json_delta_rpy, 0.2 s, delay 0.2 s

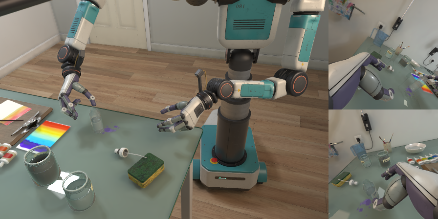R 407 -575 82, 39 67 -64, 86 -50 0, 66, tips 15 7 122, 23 88 123, 6 88 123, -8 31 78, -18 32 70. L 436 -296 69, 0 -94 -35, -100 0 0, 66, tips 15 -7 122, 23 -88 123, 6 -88 123, -9 -31 78, -18 -32 71. Camera 1131 -188 637, -79 -12 -60, -11 99 -5

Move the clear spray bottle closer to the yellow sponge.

{"right": {"position": {"x": 2.6, "y": 4.1, "z": -2.2}, "rotation": {"roll": -0.2, "pitch": 0.0, "yaw": 0.3}, "grip": 0.66, "thumb": {"thumb_x": 0.0, "thumb_y": 4.6, "thumb_z": 0.0}, "middle": {"middle_x": 0.0, "middle_y": -3.7, "middle_z": 0.0}}, "left": {"grip": 0.70}}
